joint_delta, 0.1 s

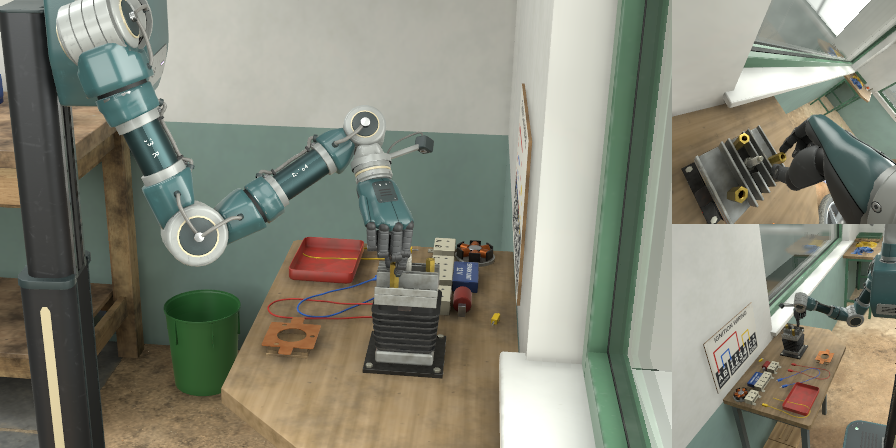R joints 20 7 -22 102 -26 -115 75, 514 -168 184, 0 0 -100, 37 -93 0, 9, tips 15 30 125, 15 64 126, 6 43 74, -10 40 66, -22 39 60. Torso joints 876. Base. Camera 475 -1678 829, -3 93 -36, 100 4 0

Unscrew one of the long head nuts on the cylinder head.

R498502500505503502495496t499504500i501496500m500500499r500500500l500500500 B500500500
